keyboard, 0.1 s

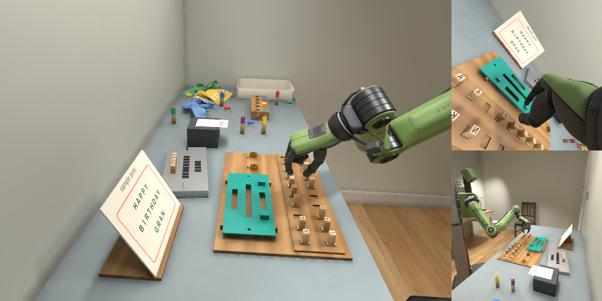R 186 367 676, -5 94 34, -100 -7 5, 11, tips 15 28 125, 15 66 126, 7 43 74, -10 40 66. Base. Camera 482, 1 42 91, 100 -3 0

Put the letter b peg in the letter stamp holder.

> w1 B -2 0 0.2
